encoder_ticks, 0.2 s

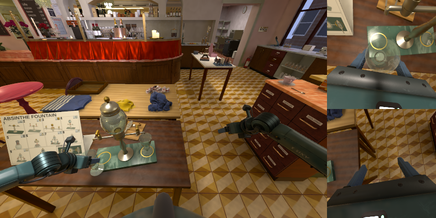R joints 29 61 -33 107 -130 64 28, 531 -349 997, 58 5 -81, 9 -100 0, 89. L joints 7 78 -38 117 -140 42 45, 421 369 906, 54 -6 -84, -10 -99 0, 72. Torso joints 496. Base. Head 0 36. Camera 117 0 1440, 81 0 -59, 0 -100 0
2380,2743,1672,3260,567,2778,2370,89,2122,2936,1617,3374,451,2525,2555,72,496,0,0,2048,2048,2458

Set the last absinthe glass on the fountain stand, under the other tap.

2379,2744,1672,3261,567,2778,2370,89,2123,2935,1618,3353,462,2515,2547,66,496,0,0,2048,2048,2458
